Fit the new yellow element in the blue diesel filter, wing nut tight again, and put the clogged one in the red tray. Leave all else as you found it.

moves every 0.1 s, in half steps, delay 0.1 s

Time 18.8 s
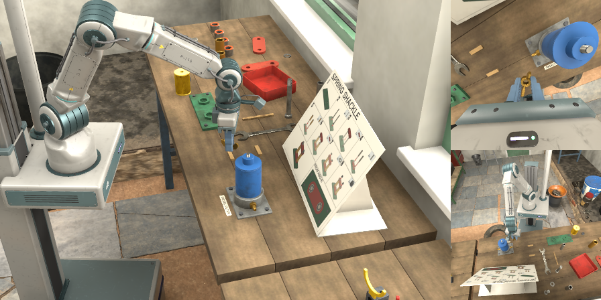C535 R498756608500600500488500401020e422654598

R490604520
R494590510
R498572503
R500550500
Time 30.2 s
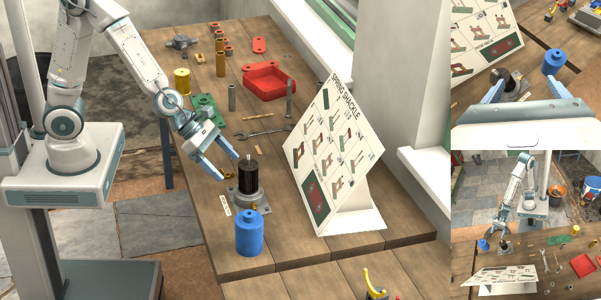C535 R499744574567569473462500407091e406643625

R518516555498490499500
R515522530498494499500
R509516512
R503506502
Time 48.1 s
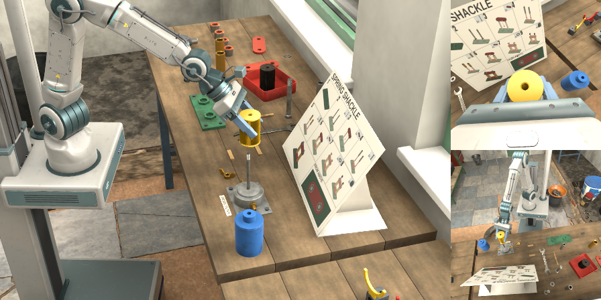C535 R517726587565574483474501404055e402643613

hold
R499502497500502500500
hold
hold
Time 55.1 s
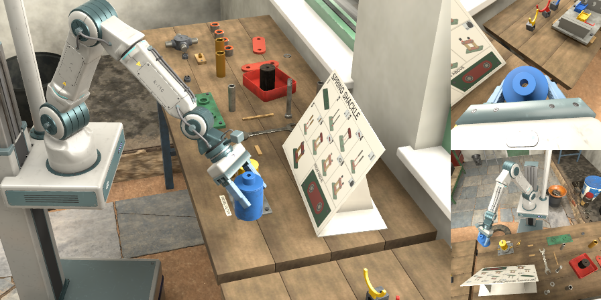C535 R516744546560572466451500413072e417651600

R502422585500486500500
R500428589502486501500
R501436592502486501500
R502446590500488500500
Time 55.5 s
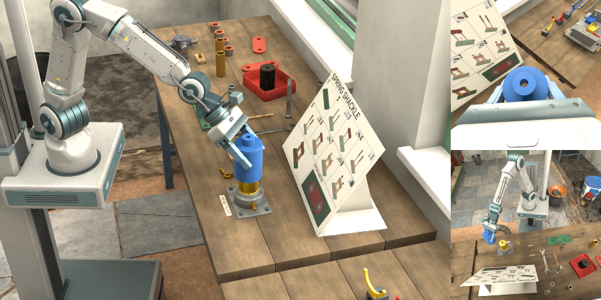C535 R516726566563572473460500408072e404644609

R500470577500488500500
R501494561500488500500
R502516536501492498500
R502526520501494498500
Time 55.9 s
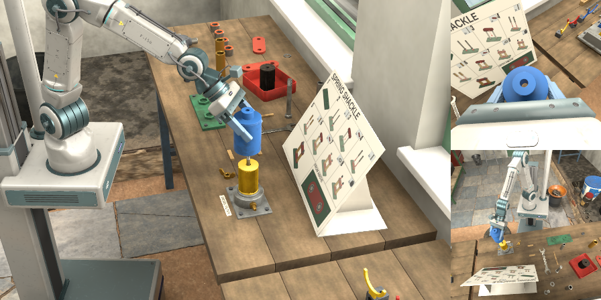C535 R516721580565572477467500405072e400642613

R500518507
hold
hold
R500512500
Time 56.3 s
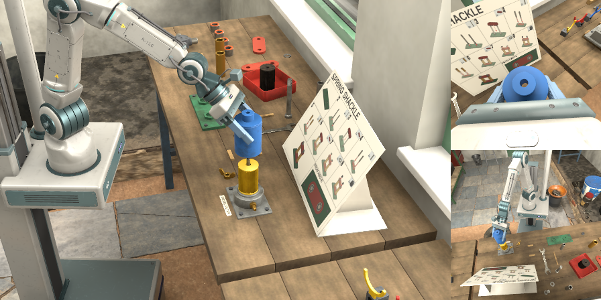C535 R516725583566572479470500405072e401643613

R500528500499500502500
R500540500
R500548500
R498564499
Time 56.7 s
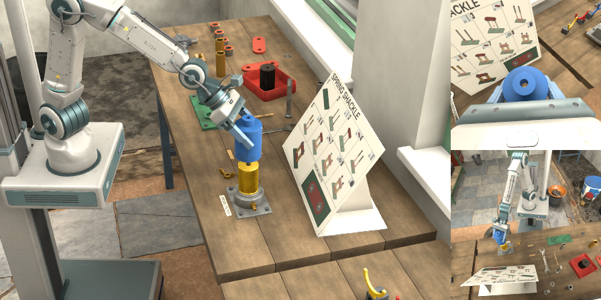C535 R516730583566572479470500405072e404643613

R500580500
R499582502
R499574502
R498564499e557520534
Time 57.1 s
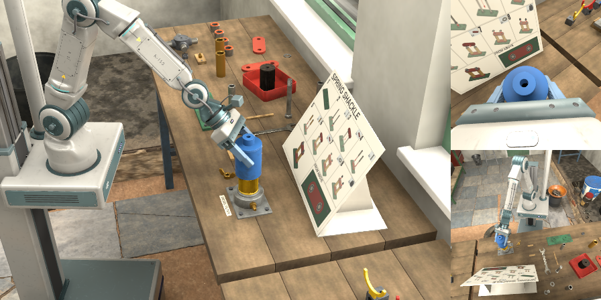C535 R516746583566572479470500405072e414646615

R498556499e551520531
R498542499e537516520
R499526497498502499500e524512510
R498512499e511506504
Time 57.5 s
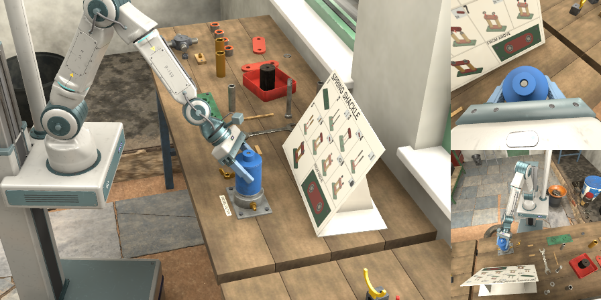C535 R516758583566572479470500405072e424650620

R500506500500500500523e504504500
R498502499
hold
hold
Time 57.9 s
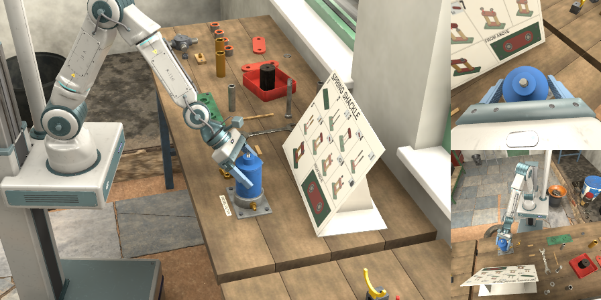C535 R516759582566572479470500405095e426651621

hold
hold
R483482506501500503500
R465466512502498508497
R458462515503498511500
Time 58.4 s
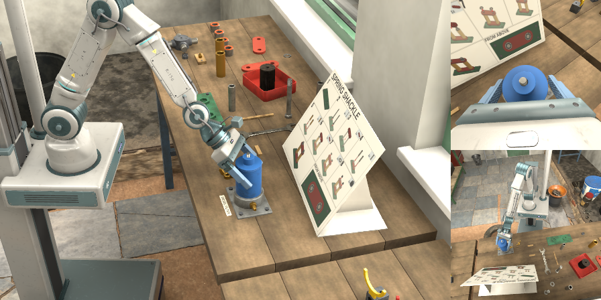C535 R515759583565573479469500405095e424650621

R467470513504498512500
R473474514504496512500
R469470512503496511500
R460468520502496515496e447486480
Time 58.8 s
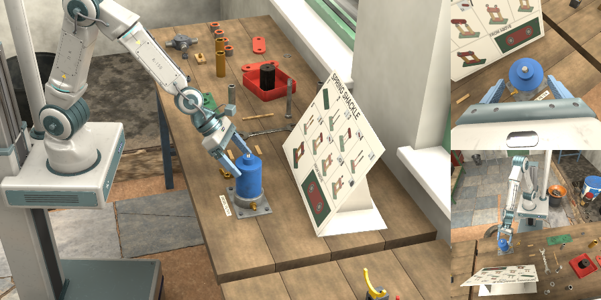C535 R507751586559579482472499404092e408645611

R452462534506494525500e445484502
R451462543508492530495e452488513
R461474546507492527500e472492516
R474490543506494525493
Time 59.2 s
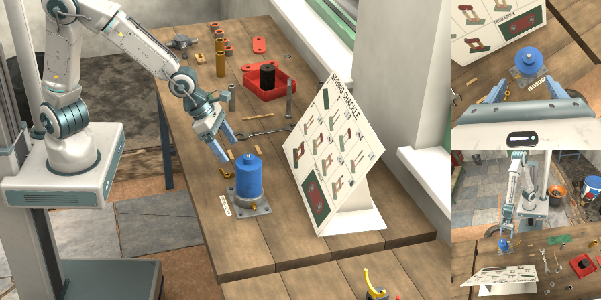C535 R498744591547587486475498403083e400642612

R485502540505494522500
R494516541507494523488
R503532549507494527500
R510550550506492529490
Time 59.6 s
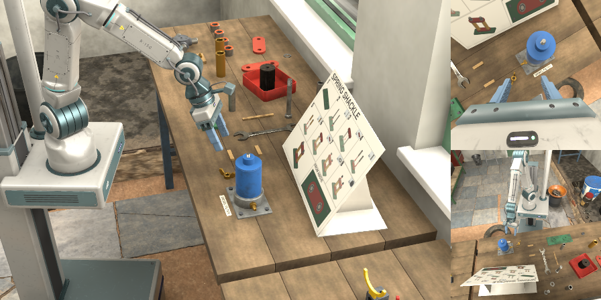C535 R494744600532594491480498402064e400642612

R511568548507492532500
R505576538508492530497
R502576524507494527500
R499566513504496521500
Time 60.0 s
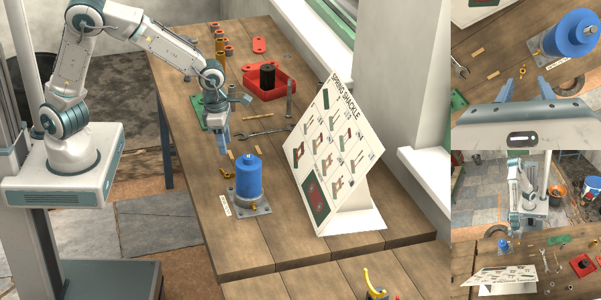C535 R496756610511599497486499401051e417649605

R498548508503498514500e544530477
R498530503502498508500e525520482
hold
R500504500
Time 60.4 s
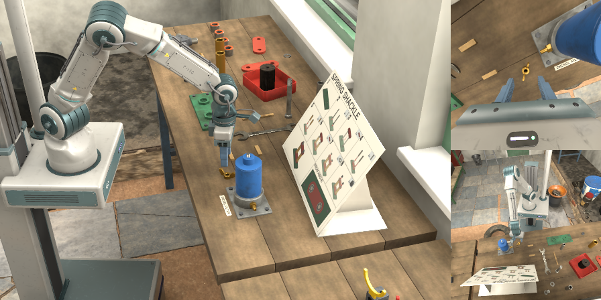C535 R495767612499600500488500401051e427656600

hold
R500500500
R502510501
R503532502500498500500
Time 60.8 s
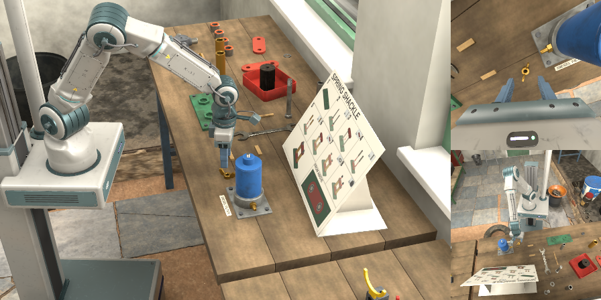C535 R495768612499600500488500401051e427656600

R504550500500496500496
R503556499
R500550500
R500538500
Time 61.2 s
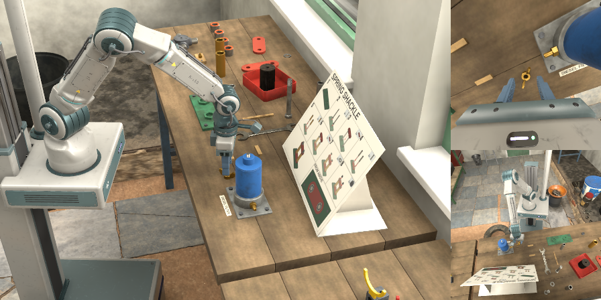C535 R496776612499600500490500400047e432660599

R500526500
hold
R500502500500500500497
hold
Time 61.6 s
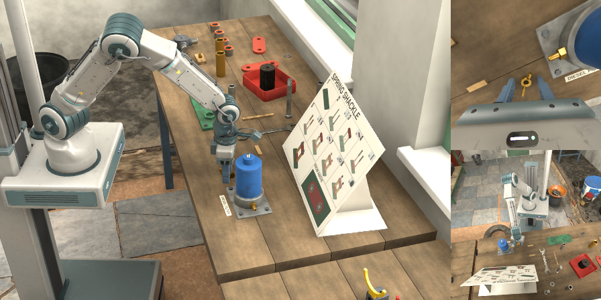C535 R496782612499600500490500400047e435662598

R500500500500500500460
R500502500500500500460
R500502500500500500490
R500502500500500500490
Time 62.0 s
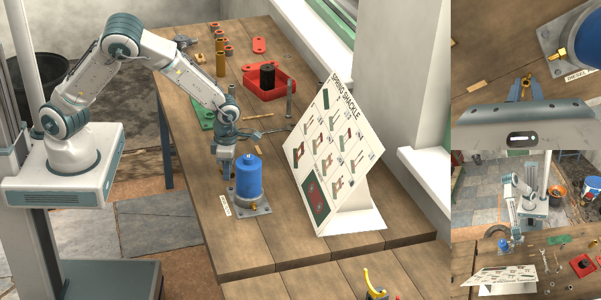C535 R496782612499600500490500400020e435662598

R500502500500500500490
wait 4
R500476500
R501448498
R502422497
R503408495500498500500
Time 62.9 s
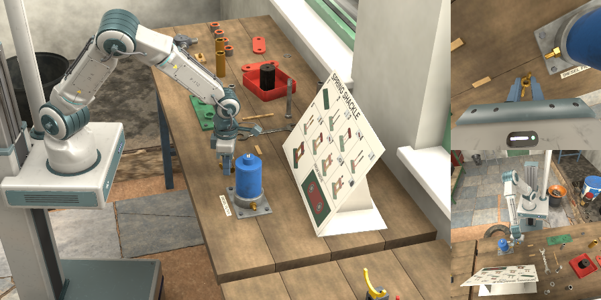C535 R496775612499600500490500400020e433660599

R504400489e451470503
R507400485500498500500
R513402475500498500500
R520406467500496500500
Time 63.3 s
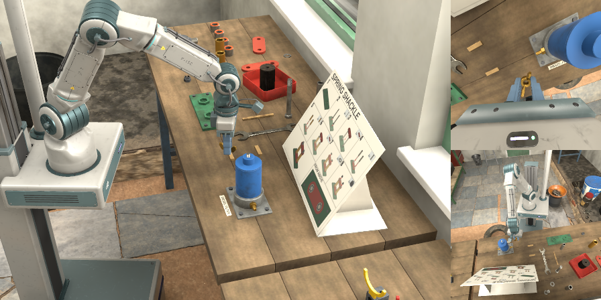C535 R497755609499600500491500400020e423653600

R526416453
R532428440500498500500
R537446427500498500500
R539462423500498500500
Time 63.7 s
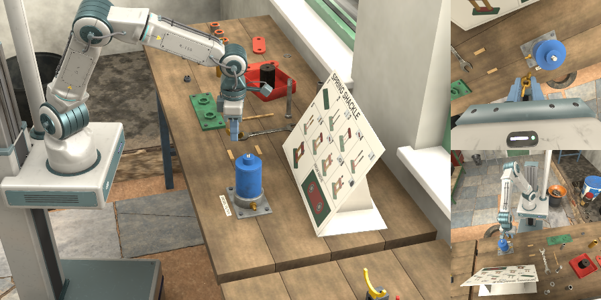C535 R503738599499600500493500400020e420652600

R537482431500498500500
R531498444500498500500
R519514465500498500500
R509522482
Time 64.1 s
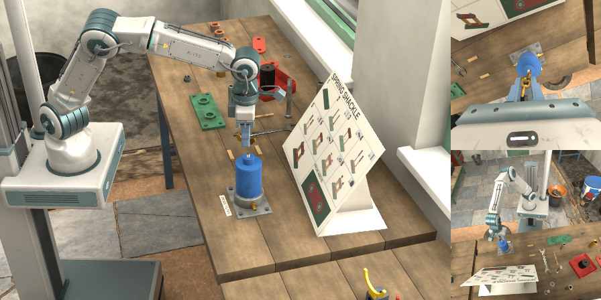C535 R511735585499600500495500400020e425657594

R504516493
R501506498
hold
hold
hold
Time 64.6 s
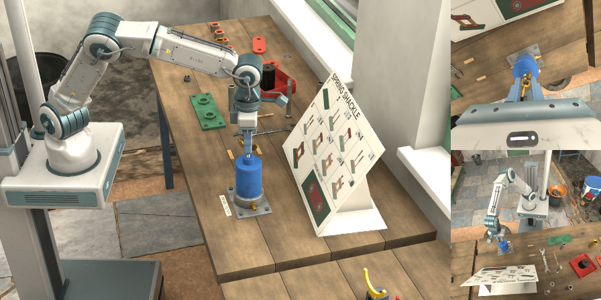C535 R511738584499600500495500400020e427659592

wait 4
R502510501
R502518501
R502522501
R500516500500504500500
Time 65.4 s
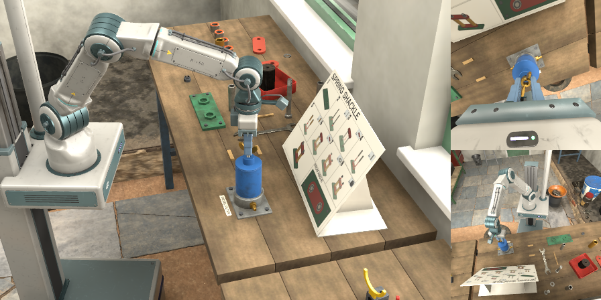C535 R512740584499600500495500400020e427659592

R501510498500530500500e504502498
R501506498502558501500
R501506498500572500500
R501506498500576500500
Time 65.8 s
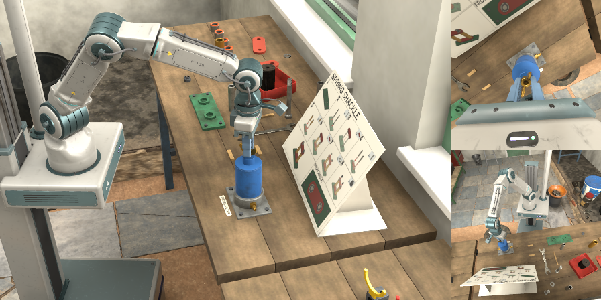C535 R511741584499600500469500405020e428659592

R501506498500576500500
R501506498499580502500
R501504498501592503500
R501504498500604500500e506498517
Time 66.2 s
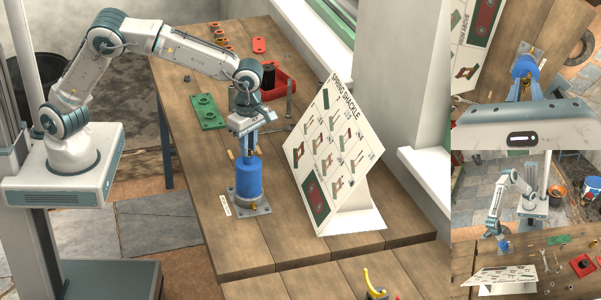C535 R511741584499600500423500436020e429658596

R501502498499612502500
R501500498499614502500
R501498498499614502500
R501496498499612502500
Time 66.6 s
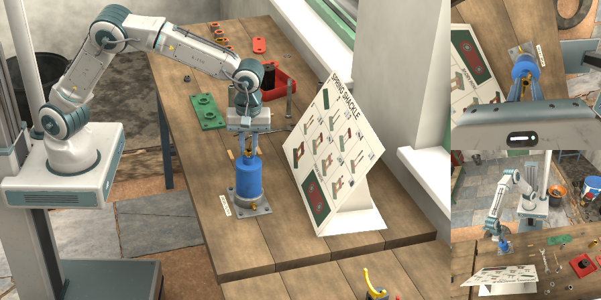C535 R511741584499600501401499511020e430657601

R501494498499612502500
R501492498499606502500e504496516
R501492498500568500500
R501492498500528500500
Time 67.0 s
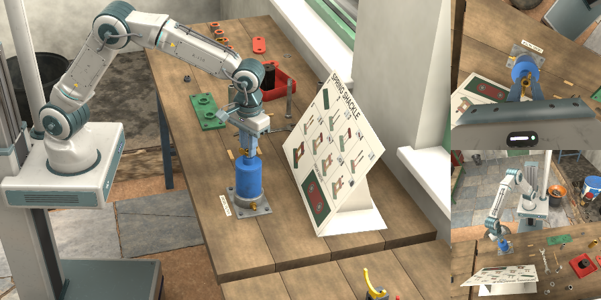C535 R511741584499600501435498576020e431657605

hold
hold
R500500500
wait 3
R500500500500500500511
hold
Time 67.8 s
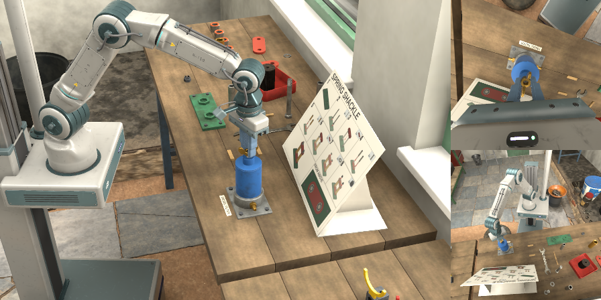C535 R511741584499600501440498580020e431657606

hold
hold
R500498500
R498478499
R500456500
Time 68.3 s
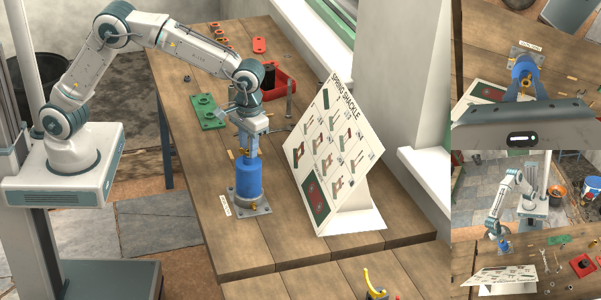C535 R511741584499600501440498580031e431656606

R498456511
R501472526500500500470
R500494531
R499508529
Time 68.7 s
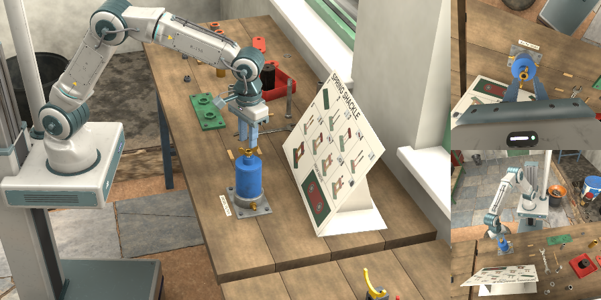C535 R512733587499600501440499580013e429655608

R500520519
R502526508
R500522500
hold
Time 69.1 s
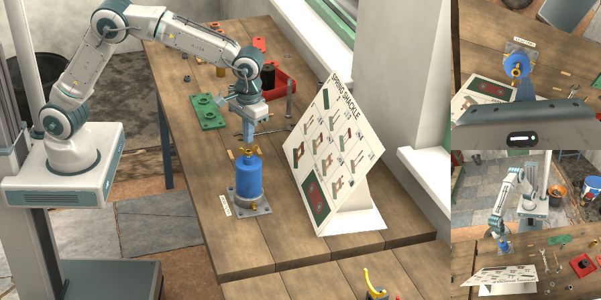C535 R512738591499600501440498580000e430655609

hold
hold
R515500498500494500500
R533500492500490500500
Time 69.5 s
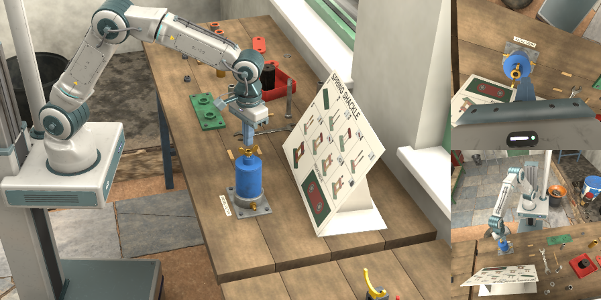C535 R512738590499600501439498579000e430655609

R541502471500486500500
R533502450500484500500
R504500435498484499500
R474500438498482499500
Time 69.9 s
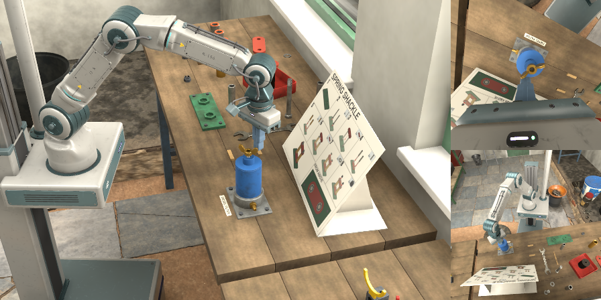C535 R519738584499600501431498573000e436660605

R445500463500482500500
R431500491500482500500
R440500527500482500500
R456498553500482500500
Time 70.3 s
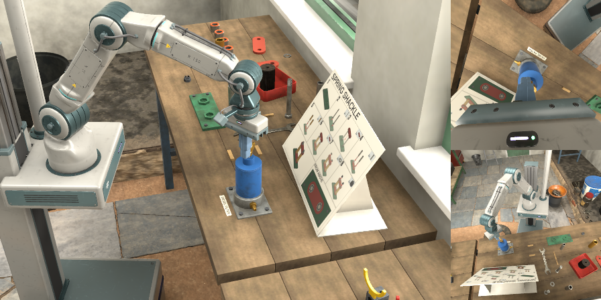C535 R506739579499600501421499562000e427654604

R490500567500482500500e483486517
R522500564500482500500
R551500543502484501500
R567500517502482501500
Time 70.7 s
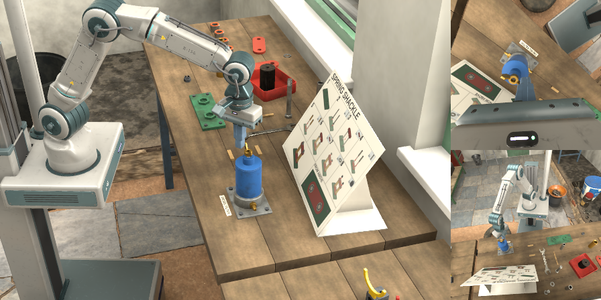C535 R509738590499600500414499551000e428654607

R563502480500482500500
R549502450500482500500
R514502434500482500500
R482502433500482500500
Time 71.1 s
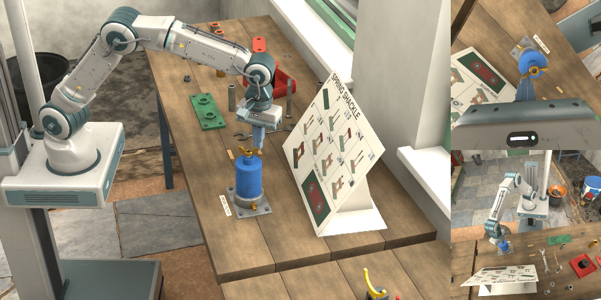C535 R519739585498600501409498541000e435660604

R451498454499484497500
R435498480499484497500
R434500516500482500500
R448500544499482502500
